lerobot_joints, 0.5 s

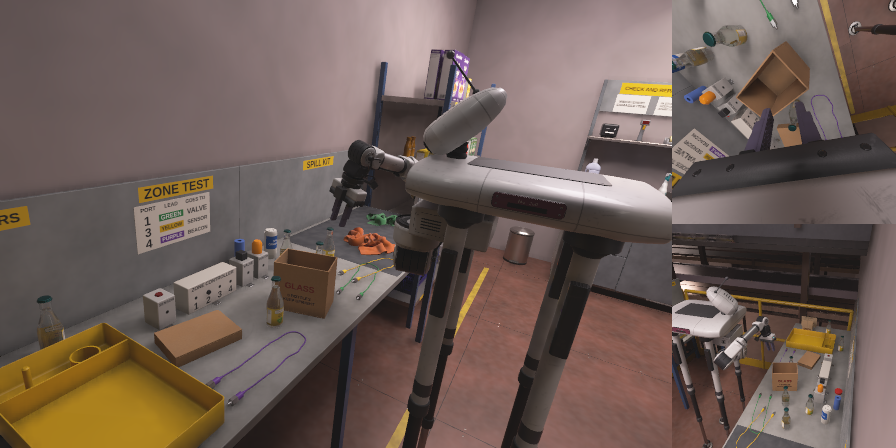R joints 80 112 -39 136 -49 97 -2, 490 15 1195, 24 3 -97, -93 30 -22, 32. Torso joints 659. Base. Camera -13 1025 1562, 43 -85 -32, -88 -48 9
{"j1.pos": 80.2, "j2.pos": 112.3, "j3.pos": -39.0, "j4.pos": 135.7, "j5.pos": -49.4, "j6.pos": 97.3, "j7.pos": -1.8, "grip.pos": 29, "t1.pos": 658.9, "forward.pos": 0.0, "left.pos": 0.0, "turn_left.pos": 0.0}

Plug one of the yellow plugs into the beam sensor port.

{"j1.pos": 97.7, "j2.pos": 109.9, "j3.pos": -47.8, "j4.pos": 142.3, "j5.pos": -59.2, "j6.pos": 91.2, "j7.pos": 33.7, "grip.pos": 29, "t1.pos": 660.2, "forward.pos": -0.1, "left.pos": -0.2, "turn_left.pos": 0.0}
